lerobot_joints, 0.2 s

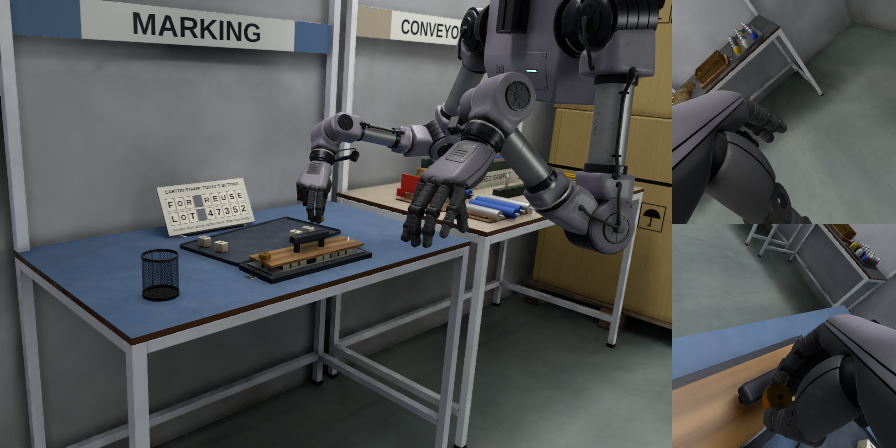R joints -6 34 110 62 -76 -50, 401 -329 112, 0 -1 -100, 49 87 -1, 21, tips 15 29 124, 22 66 125, 5 64 125, -12 42 56, -28 40 51. L joints -4 7 139 -9 -101 23, 380 330 260, 0 0 -100, -91 -42 0, 96, tips 15 12 123, 26 -105 124, 5 -106 125, -16 -106 122, -40 -102 103. Torso joints 509. Base. Camera 773 1148 501, -26 -93 -26, -96 26 5
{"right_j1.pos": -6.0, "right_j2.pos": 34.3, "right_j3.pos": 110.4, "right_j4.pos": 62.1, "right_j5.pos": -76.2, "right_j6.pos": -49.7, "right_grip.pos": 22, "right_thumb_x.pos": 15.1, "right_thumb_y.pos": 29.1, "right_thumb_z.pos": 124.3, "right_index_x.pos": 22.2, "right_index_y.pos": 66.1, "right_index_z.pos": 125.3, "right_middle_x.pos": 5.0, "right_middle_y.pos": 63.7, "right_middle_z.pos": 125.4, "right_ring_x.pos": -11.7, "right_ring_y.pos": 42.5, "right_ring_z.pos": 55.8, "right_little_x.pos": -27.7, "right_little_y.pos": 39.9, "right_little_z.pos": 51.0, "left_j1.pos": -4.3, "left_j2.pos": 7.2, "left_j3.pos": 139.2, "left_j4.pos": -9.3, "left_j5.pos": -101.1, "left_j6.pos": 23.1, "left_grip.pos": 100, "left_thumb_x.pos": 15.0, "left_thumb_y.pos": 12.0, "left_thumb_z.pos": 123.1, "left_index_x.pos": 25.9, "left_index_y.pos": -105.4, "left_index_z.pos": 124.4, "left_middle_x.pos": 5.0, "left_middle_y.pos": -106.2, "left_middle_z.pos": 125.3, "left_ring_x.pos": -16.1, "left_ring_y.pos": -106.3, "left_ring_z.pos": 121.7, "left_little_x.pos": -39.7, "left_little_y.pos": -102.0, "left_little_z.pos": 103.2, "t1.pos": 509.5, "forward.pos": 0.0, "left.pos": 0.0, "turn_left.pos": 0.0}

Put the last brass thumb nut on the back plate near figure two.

{"right_j1.pos": -4.1, "right_j2.pos": 37.6, "right_j3.pos": 107.5, "right_j4.pos": 73.1, "right_j5.pos": -87.3, "right_j6.pos": -69.9, "right_grip.pos": 6, "right_thumb_x.pos": 17.2, "right_thumb_y.pos": 42.4, "right_thumb_z.pos": 120.9, "right_index_x.pos": 21.2, "right_index_y.pos": 59.0, "right_index_z.pos": 123.2, "right_middle_x.pos": 5.0, "right_middle_y.pos": 57.8, "right_middle_z.pos": 122.7, "right_ring_x.pos": -11.6, "right_ring_y.pos": 42.4, "right_ring_z.pos": 55.9, "right_little_x.pos": -27.3, "right_little_y.pos": 39.5, "right_little_z.pos": 51.2, "left_j1.pos": -4.3, "left_j2.pos": 7.2, "left_j3.pos": 139.2, "left_j4.pos": -9.4, "left_j5.pos": -101.0, "left_j6.pos": 23.1, "left_grip.pos": 100, "left_thumb_x.pos": 15.0, "left_thumb_y.pos": 11.9, "left_thumb_z.pos": 123.1, "left_index_x.pos": 25.9, "left_index_y.pos": -105.4, "left_index_z.pos": 124.4, "left_middle_x.pos": 5.0, "left_middle_y.pos": -106.2, "left_middle_z.pos": 125.3, "left_ring_x.pos": -16.1, "left_ring_y.pos": -106.3, "left_ring_z.pos": 121.7, "left_little_x.pos": -39.7, "left_little_y.pos": -102.0, "left_little_z.pos": 103.2, "t1.pos": 509.5, "forward.pos": 0.2, "left.pos": 0.1, "turn_left.pos": 0.0}
